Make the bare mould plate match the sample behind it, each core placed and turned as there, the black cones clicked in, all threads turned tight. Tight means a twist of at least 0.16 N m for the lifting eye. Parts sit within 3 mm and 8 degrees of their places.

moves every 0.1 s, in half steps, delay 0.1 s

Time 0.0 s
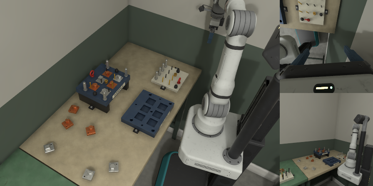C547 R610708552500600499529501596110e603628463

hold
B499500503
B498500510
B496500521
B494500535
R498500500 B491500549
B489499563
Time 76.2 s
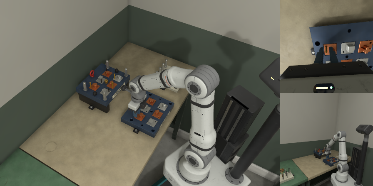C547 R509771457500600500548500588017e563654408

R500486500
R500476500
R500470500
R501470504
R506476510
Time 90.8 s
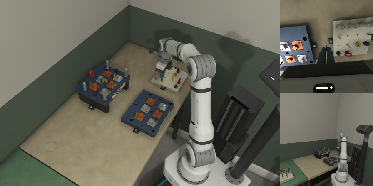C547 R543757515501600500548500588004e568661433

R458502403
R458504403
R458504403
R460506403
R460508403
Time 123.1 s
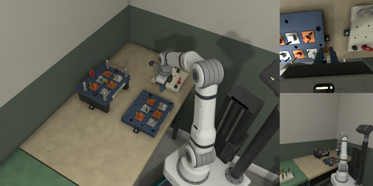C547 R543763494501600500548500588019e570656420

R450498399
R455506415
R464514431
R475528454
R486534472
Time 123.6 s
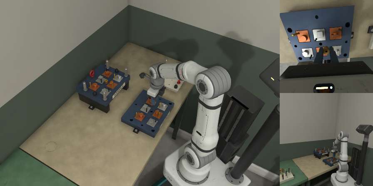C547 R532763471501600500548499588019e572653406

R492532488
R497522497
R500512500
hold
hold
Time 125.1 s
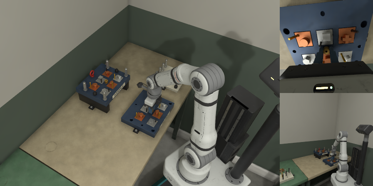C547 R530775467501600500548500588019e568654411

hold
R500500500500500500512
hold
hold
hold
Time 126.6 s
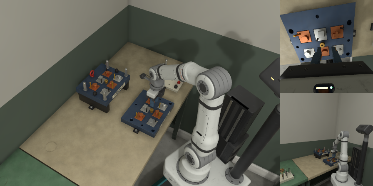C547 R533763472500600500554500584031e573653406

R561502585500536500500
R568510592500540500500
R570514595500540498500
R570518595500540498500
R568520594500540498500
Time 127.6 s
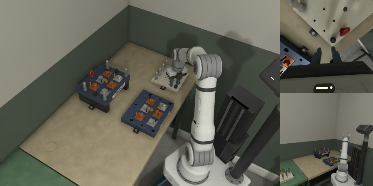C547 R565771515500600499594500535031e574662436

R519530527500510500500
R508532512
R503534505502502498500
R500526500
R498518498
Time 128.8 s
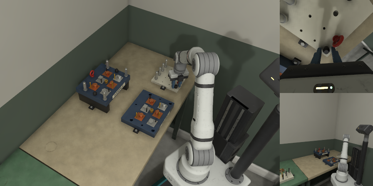C547 R568780520501600500596499528029e575667446

hold
hold
hold
R498492500
R498478500
R497466495
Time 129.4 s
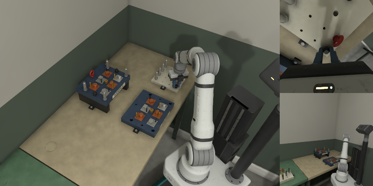C547 R568779520501600500596499528021e575667446

R494462489500498500500
R485462476500494500500
R474462462500488500500
R461460443500482500500
R451460426498478502500
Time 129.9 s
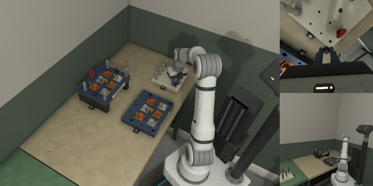C547 R564770515501600500594499533021e575663438

R443462414498476502500
R439466411500474500500
R439468411500474500500
R441472412498474500500
R441478412498474502500
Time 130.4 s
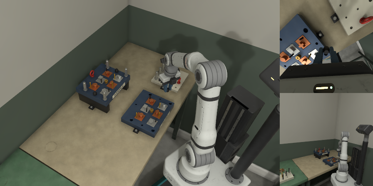C547 R550761493501600500585499553021e573655419

R441486412500474502500
R439494411500474502500
R439502411498474500500
R439510411498474500500
R439516411498474500500
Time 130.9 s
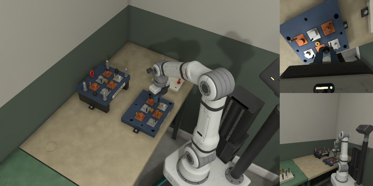C547 R535759471501600500571499571021e574652404

R439522411500474502500
R439526411500474502500
R446530419500476502500
R453532433498480502500
R465530452498486502500
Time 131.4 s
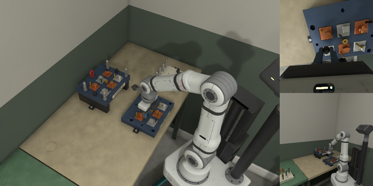C547 R522765452501600501555499584021e575652398

R476528468498490500500
R488522481
R493516492500498500500
R498508500
hold
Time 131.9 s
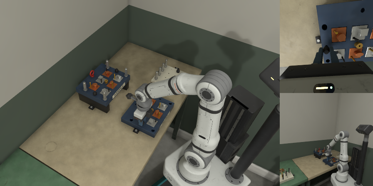C547 R517771444501600500548500588021e572652400

hold
hold
R500508500
R500514500
R500520500
R500518500
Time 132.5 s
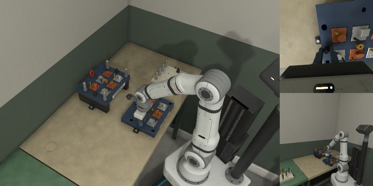C547 R517773444501600500548500588021e570652401

R500518498
R500516500
R500516498
R500518498
R500520498
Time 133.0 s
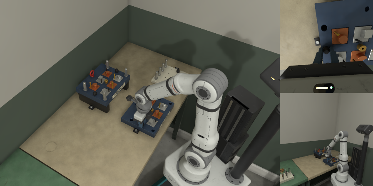C547 R517775444501600500548500588021e569653402

hold
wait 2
R500510498
R500504498
R500500498
R500496498
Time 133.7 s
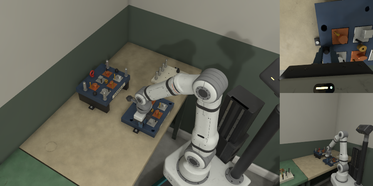C547 R517776444501600500548500588021e569653402

hold
hold
R500496498500500500511
hold
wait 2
R500498502
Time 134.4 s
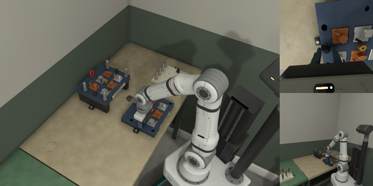C547 R517775444501600500548500588032e569653402

R500492500
R500484500
R500476500
R502472502
R505472507
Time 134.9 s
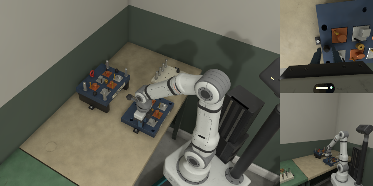C547 R517772444501600500548500588032e571652400

R509474516
R517478534
R526482551
R538488572
R545492587
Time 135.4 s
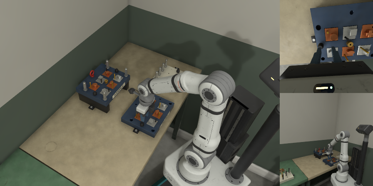C547 R520766450500600500548500588032e574652399

R549496596
R549498596
R549500596
R551502597
R550506599
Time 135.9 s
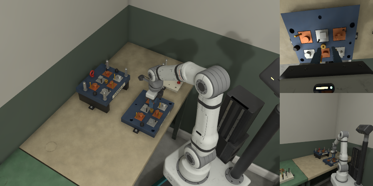C547 R532765473500600499548501588032e571653408

R550506599
R551506597
R549506596
R549508596
R549508596
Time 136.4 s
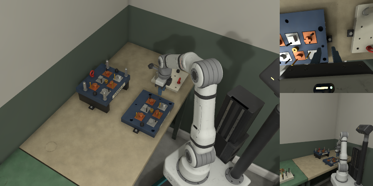C547 R544766497500600499548501588032e570657424

R551508597
R549506596
R549508596
R549508596
R549510595
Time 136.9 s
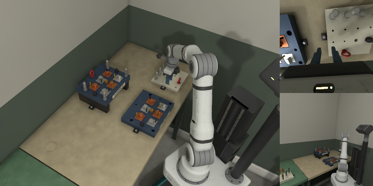C547 R557768522500600499548501588032e571665442

R549510596
R549510596
R549512595
R542514581
R532516562
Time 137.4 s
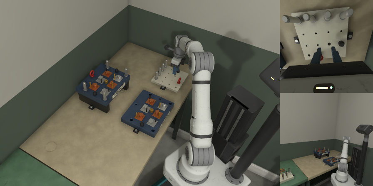C547 R569771546500600499548501588032e576678460

R522518542
R513520525
R505526513
R501530504
R500528500
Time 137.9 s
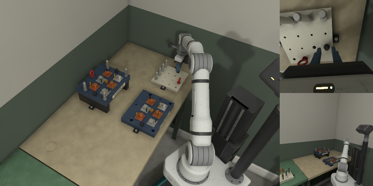C547 R575776556500600499548501588032e578686469

R500518498
R500508500
hold
hold
hold
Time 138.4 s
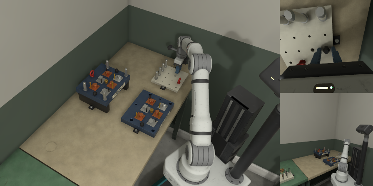C547 R575780556500600500548500588032e578688470

R498500500500500500468
hold
hold
hold
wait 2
R500492500
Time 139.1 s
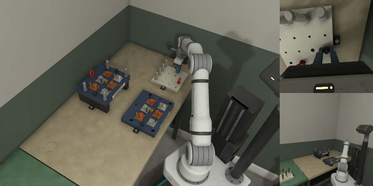C547 R575780556500600500548500588021e578688470

R500480500
R499470496
R494472489
R487478473
R479482457
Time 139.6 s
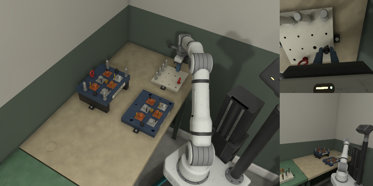C547 R574775555500600500548500588021e578685468

R469484436
R459486417
R453488406498500500500
R452490402
R452492402
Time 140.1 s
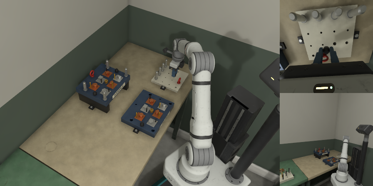C547 R565772536501600500548500588021e574673455

R452492402
R452492402
R452494402
R452496402
R452496402
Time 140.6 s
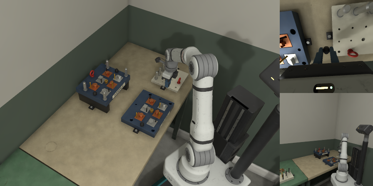C547 R553771511501600500548500588021e571662437

R456498411
R465500427
R475504447
R483506466
R490508479
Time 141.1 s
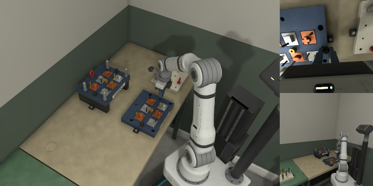C547 R544771493501600499548500588021e569657423

hold
hold
hold
hold
R500506500
R498514500
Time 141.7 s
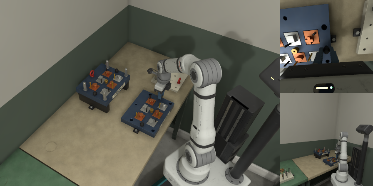C547 R543772491501600499548501588021e569657422

R498520500
R498520500
R500518500
R500514500
R500518500
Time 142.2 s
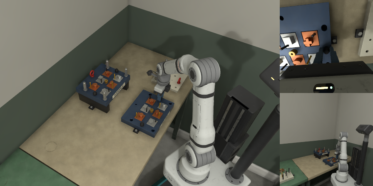C547 R542775491500600499548500588021e568657425

R500520500500500500500
R500522500
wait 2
R500514500
R500508500
R500502500
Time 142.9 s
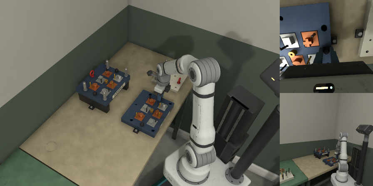C547 R542776491500600500548500588021e568658425

R500498500
R500496500
R500494500
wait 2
R500494500500500500511
hold
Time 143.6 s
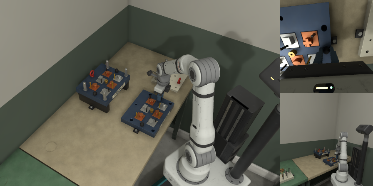C547 R542776491500600500548500588021e568658424

hold
hold
R500498500
R500490500
R500482500
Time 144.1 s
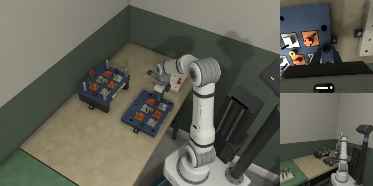C547 R542774491500600500548500588032e568657424

R500476500
R500472502
R500472510
R498472526
R497474544
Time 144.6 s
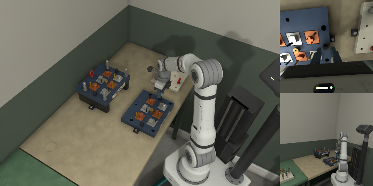C547 R542768492500600500548500588032e569656421

R492476564500500500495
R491478582
R490482596
R491484598
R491488598
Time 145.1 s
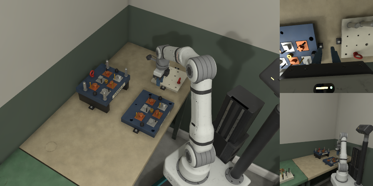C547 R541762511500600499548500588027e567660432

R489492598
R491500590
R492504576
R494508554
R496512536
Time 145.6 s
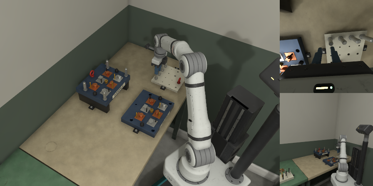C547 R538762534500600499548500588027e564670449

R498520520
R498526508
R500532500
R500532498
R500526500
